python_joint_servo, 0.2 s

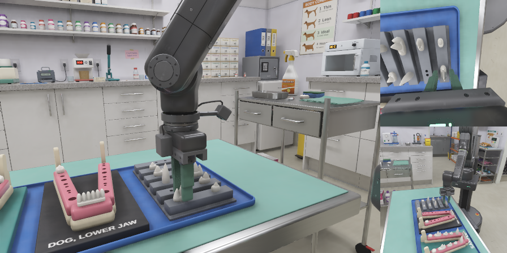R joints 0 50 95 0 35 -37, 522 -63 49, 0 0 -100, -60 80 0, 28. Torso joints 401. Base. Camera 422 377 269, 18 -96 -21, -98 -18 -2
arm.servo_j([-0.006, 0.871, 1.666, -0.003, 0.605, -0.639])
arm.gripper.move(0.028)
torso.move(0.401)
base.move(0.000, 0.000, 0.000)

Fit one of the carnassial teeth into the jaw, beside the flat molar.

arm.servo_j([-0.007, 0.882, 1.668, -0.003, 0.591, -0.638])
